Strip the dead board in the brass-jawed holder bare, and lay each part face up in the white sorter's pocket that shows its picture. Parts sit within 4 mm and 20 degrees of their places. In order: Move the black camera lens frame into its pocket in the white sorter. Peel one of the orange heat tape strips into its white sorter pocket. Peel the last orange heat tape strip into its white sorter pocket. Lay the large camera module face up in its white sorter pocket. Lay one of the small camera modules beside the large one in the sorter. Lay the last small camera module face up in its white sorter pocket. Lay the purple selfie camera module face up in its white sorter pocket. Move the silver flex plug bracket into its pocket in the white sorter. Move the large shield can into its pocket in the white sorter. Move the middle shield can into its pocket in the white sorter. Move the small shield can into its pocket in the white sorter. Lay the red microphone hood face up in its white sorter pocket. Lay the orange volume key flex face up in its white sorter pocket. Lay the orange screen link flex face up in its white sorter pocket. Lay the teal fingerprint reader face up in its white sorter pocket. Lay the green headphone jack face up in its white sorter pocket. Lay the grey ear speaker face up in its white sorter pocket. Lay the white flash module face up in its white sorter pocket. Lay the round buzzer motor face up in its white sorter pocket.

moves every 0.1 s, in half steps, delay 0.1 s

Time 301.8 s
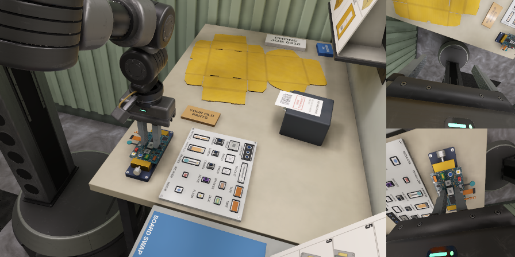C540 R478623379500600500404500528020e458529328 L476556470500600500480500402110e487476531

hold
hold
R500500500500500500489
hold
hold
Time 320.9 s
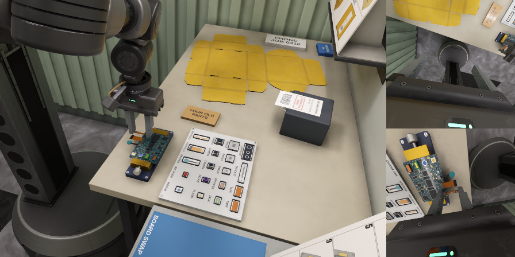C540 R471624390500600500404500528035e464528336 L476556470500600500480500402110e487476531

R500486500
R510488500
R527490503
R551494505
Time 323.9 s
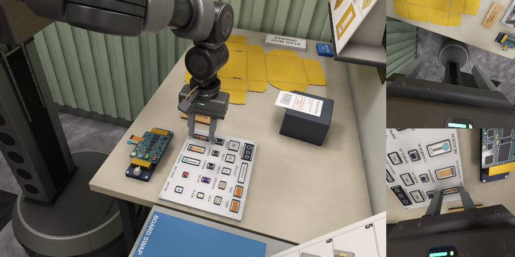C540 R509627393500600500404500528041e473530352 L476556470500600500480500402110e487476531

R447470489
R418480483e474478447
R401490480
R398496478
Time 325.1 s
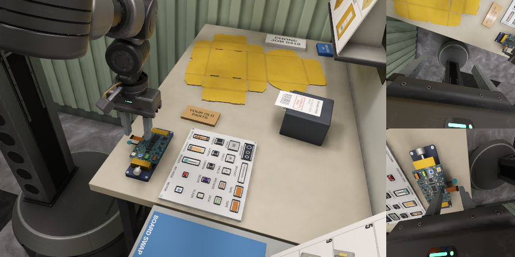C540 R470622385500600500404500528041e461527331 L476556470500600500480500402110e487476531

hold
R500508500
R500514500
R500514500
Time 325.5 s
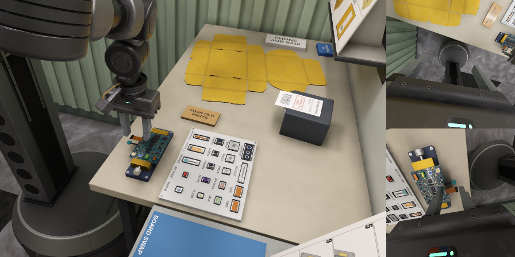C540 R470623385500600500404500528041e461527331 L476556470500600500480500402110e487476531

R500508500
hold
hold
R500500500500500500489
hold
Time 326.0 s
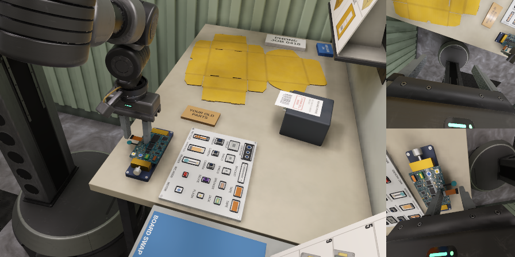C540 R470624385500600500404500528041e461529331 L476556470500600500480500402110e487476531

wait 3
R500498500
hold
R500496500
R500494500
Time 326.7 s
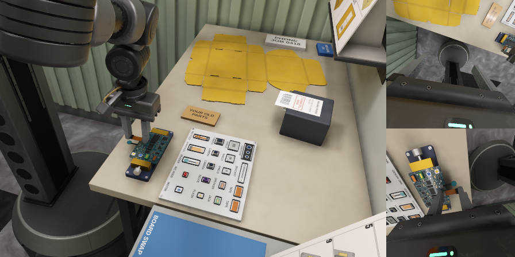C540 R470624385499600500404499528035e461529331 L476556470500600500480500402110e487476531

R503488500
R507488500
R523488498e502480503
R546494496
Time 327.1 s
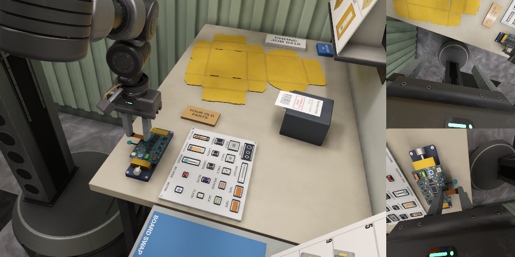C540 R471622385500600500404500528035e461528331 L476556470500600500480500402110e487476531

R580496494
R604498494
R616500493
R613506492
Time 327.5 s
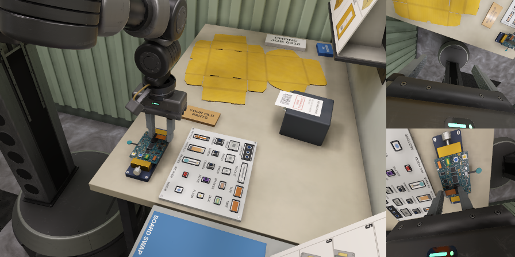C540 R487622383499600500404499528035e463526334 L476556470500600500480500402110e487476531

R594514493
R571520496
R542520497e514508519
R520514498
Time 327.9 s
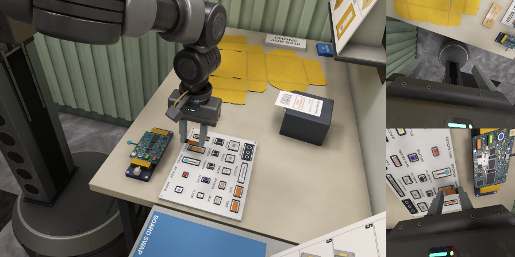C540 R504624382499600500404499528035e467528342 L476556470500600500480500402110e487476531

R507506500
hold
hold
hold
R499508498
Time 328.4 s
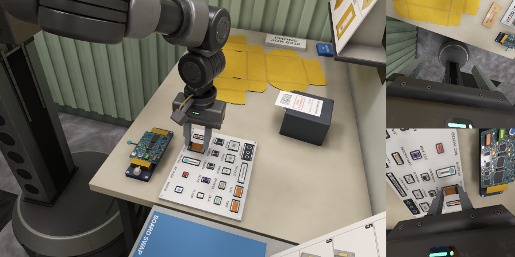C540 R506626382500600500404500528035e468528344 L476556470500600500480500402110e487476531

R499514498
R499512498
R500506500499500498510
R500502500499500498506
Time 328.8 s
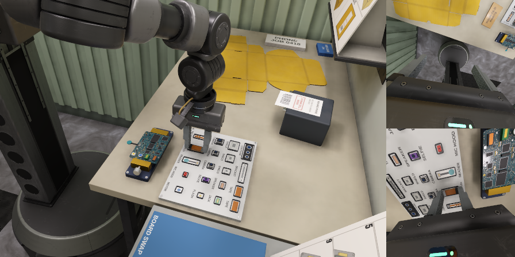C540 R506628382500600500404500528035e468530344 L476556470500600500480500402110e487476531

R498502501
hold
R500500500
R500494500
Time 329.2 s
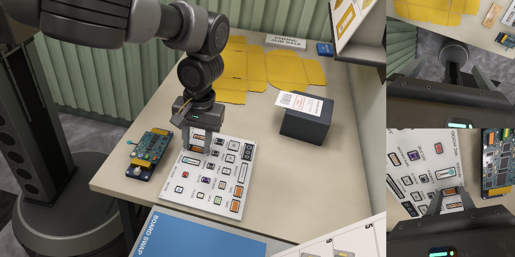C540 R506628382500600500404500528041e469530344 L476556470500600500480500402110e487476531

R498486501
R490474500
R476466498
R449468498
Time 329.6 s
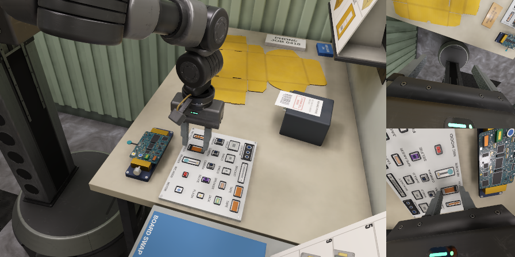C540 R505625382500600499404500528041e468528343 L476556470500600500480500402110e487476531

R423478496
R406490494e469490451
R402496494e471492457
R402500494501500502500e473496463
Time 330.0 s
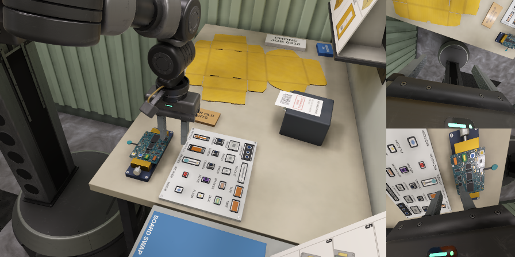C540 R489621381501600500404501528041e463525335 L476556470500600500480500402110e487476531

R405502495
R419504497
R436506497
R462506498
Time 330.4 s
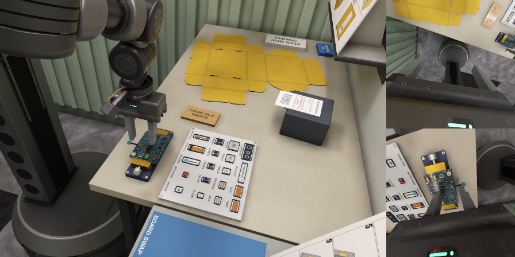C540 R472621380501600500404501528041e458525328 L476556470500600500480500402110e487476531

R480506500
hold
R497502500
hold
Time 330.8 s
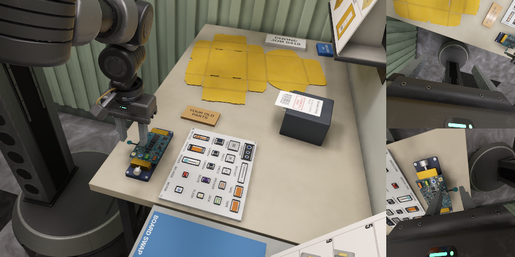C540 R468622380500600500404500528041e457527327 L476556470500600500480500402110e487476531

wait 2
R500506500
R500512500
R500512500
R500508500
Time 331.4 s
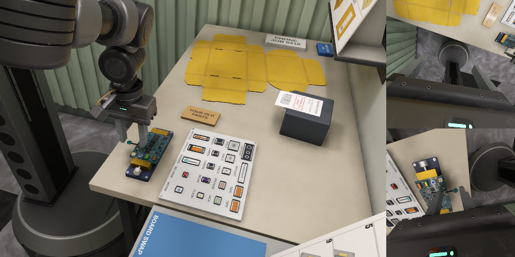C540 R468623380500600500404500528041e457528327 L476556470500600500480500402110e487476531

hold
hold
R500500500500500500489
hold
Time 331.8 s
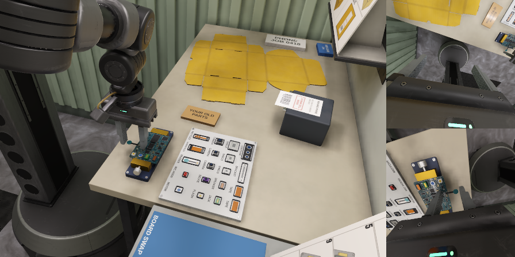C540 R468624380500600500404500528041e457528327 L476556470500600500480500402110e487476531

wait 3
R500498500
hold
R500496500
R500494500
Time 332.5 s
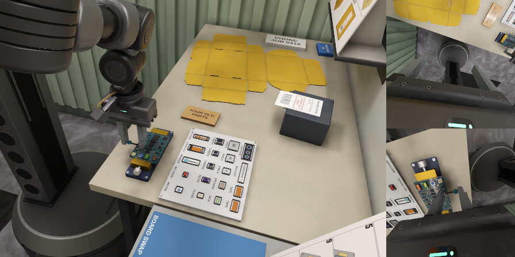C540 R468624380500600500404500528035e457528327 L476556470500600500480500402110e487476531

R500490500
R506488498
R525488494
R546492489
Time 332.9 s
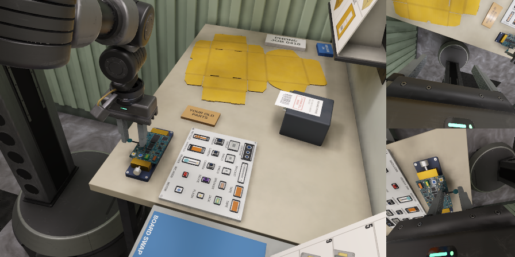C540 R469622380500600500404500528035e457527327 L476556470500600500480500402110e487476531

R576496482
R598498476e512490516
R612502473
R607504474
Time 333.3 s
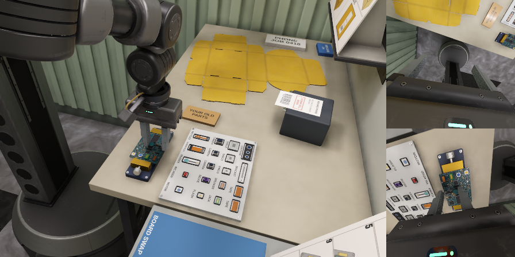C540 R485622376499600500404499528035e458526328 L476556470500600500480500402110e487476531

R591512479
R567520483
R537520490
R519514496
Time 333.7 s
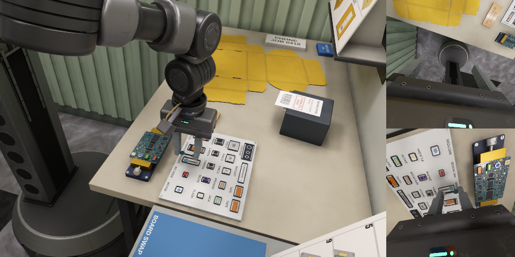C540 R501624372499600500404499528035e462527334 L476556470500600500480500402110e487476531

R507508500
hold
hold
hold
R500506500
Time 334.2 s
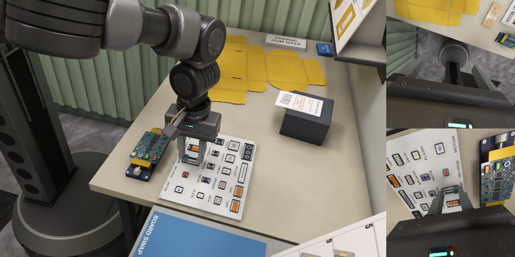C540 R503626372500600500404500528035e463529335 L476556470500600500480500402110e487476531

R500512500
R500512500
R500506500500500500510
R499502498500500500506
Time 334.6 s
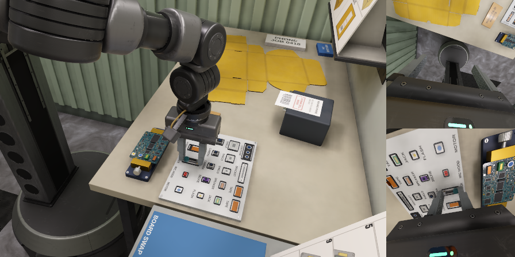C540 R503628372500600500404500528035e463530335 L476556470500600500480500402110e487476531

hold
hold
R498500501
R498496501
R498490501500498500500
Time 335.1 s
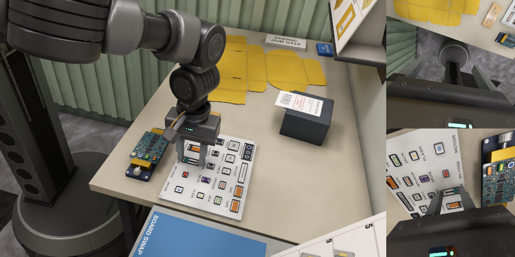C540 R503628371500600500404500528041e463530335 L476556470500600500480500402110e487476531

R497482500500482500500
R494478499500464500478e498470497
R484474499500444500500
R472472498500430500500
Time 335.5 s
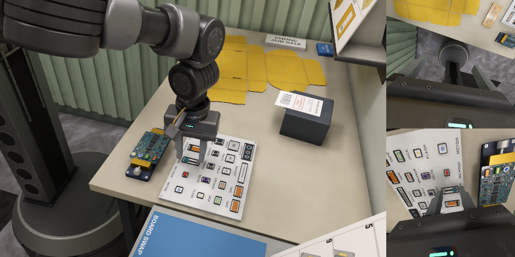C540 R502625371500600500401500517041e463527334 L476556470500600500480500402110e487476531

R455478496500424500500
R443486492500424500500
R435494493500424500500
R435498493500422500500
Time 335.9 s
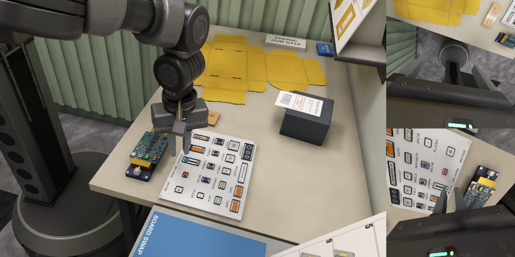C540 R494621371500600500406500467019e460521330 L476556470500600500480500402110e487476531

R441502493500422500500e479486478
R449504495500424500500e484486485
R460504497500424500500
R469504498500426503500
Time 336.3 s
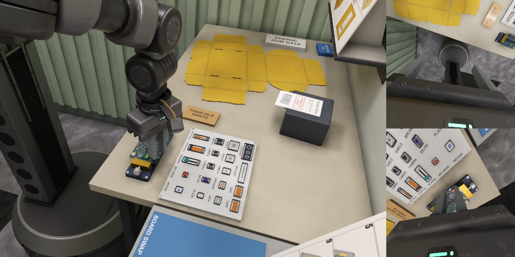C540 R483621369501600500436501423019e455519326 L476556470500600500480500402110e487476531

R480504497498444501500
R489502498500466500500
hold
hold
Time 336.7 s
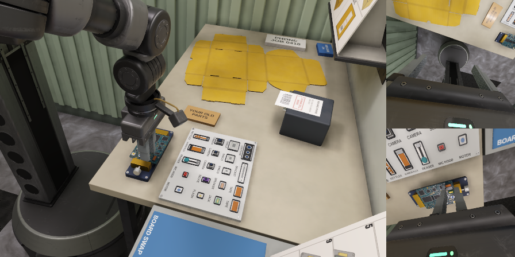C540 R478622369500600500470500405019e454518324 L476556470500600500480500402110e487476531

R500500500500500500500
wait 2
R500506500
R498510501
R498512501
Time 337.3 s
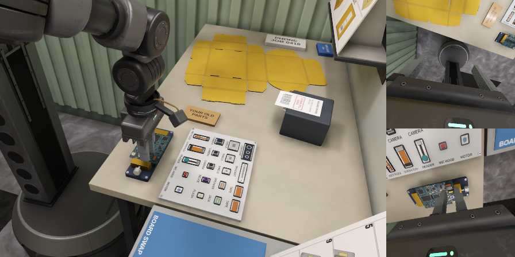C540 R478622369500600500472500404019e454519324 L476556470500600500480500402110e487476531

R500508500
hold
hold
R500500500500500500489
hold
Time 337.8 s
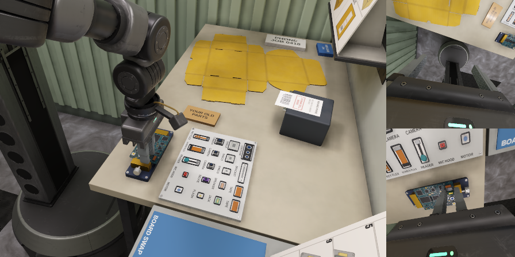C540 R478624369500600500472500404019e454520324 L476556470500600500480500402110e487476531

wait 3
R500498500
R500498500500500500504
R500496500
R500494500
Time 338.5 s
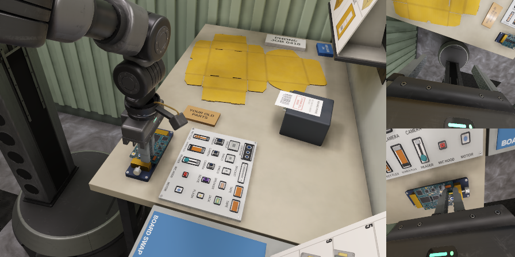C540 R478624369500600500472500404013e454520324 L476556470500600500480500402110e487476531

R500488500
R503488498
R521488488
R538492475
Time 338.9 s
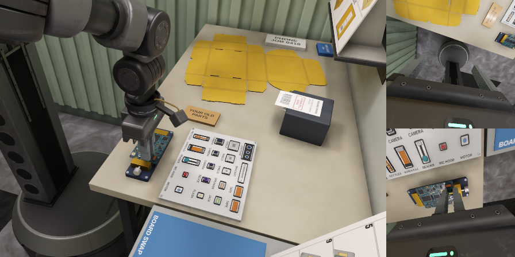C540 R478622369500600500472500404013e454519324 L476556470500600500480500402110e487476531

R565498460
R583502447e510500510
R594506442e517500520
R597510440
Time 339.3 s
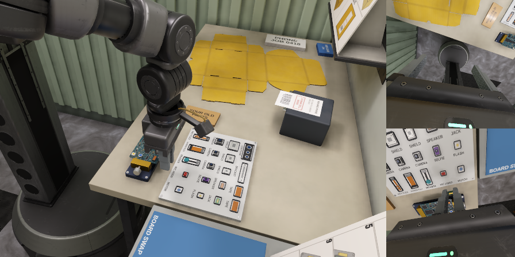C540 R492621360500600500472500404013e454518325 L476556470500600500480500402110e487476531

R598512441e527526527
R594512442e530536530
R576514452
R559516462
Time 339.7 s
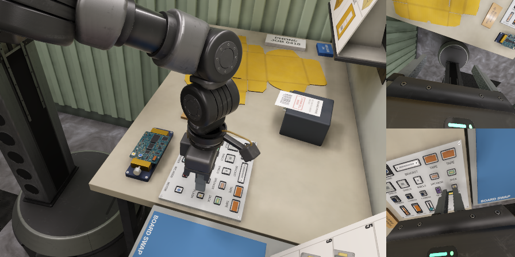C540 R511624348499600501472500404013e459522330 L476556470500600500480500402110e487476531

R538508477
R519506489
R508504497
hold
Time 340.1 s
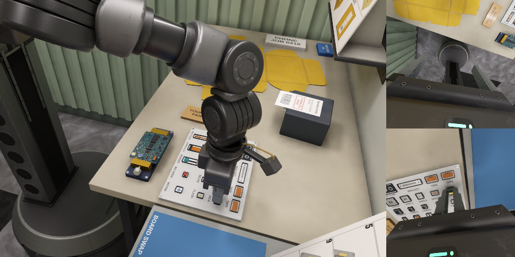C540 R517626344500600500472500404013e463526335 L476556470500600500480500402110e487476531

hold
R500500500
hold
R500502500
R500508500
R500512500
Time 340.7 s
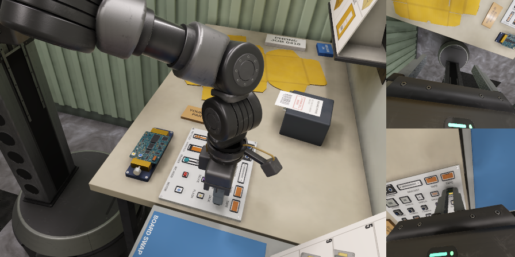C540 R518626344500600500472500404013e464527335 L476556470500600500480500402110e487476531

R500510500
R500506500500500500510
R500502500500500500506
hold
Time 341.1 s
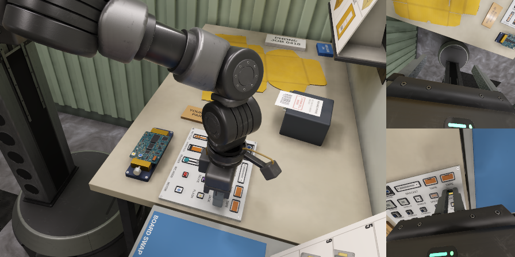C540 R518628344500600500472500404013e464528336 L476556470500600500480500402110e487476531

hold
R498496501
R498490501
R492482506
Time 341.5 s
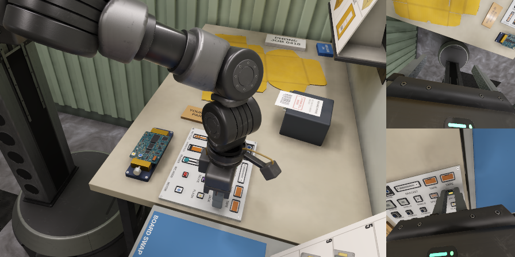C540 R518628344500600500472500404019e464528336 L476556470500600500480500402110e487476531

R479476515
R457476529
R433478544
R418482554
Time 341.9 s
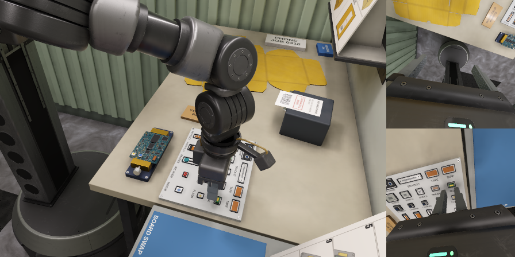C540 R514624347500600500472500404019e461524332 L476556470500600500480500402110e487476531

R412486559
R410490560
R410496560
R420500553
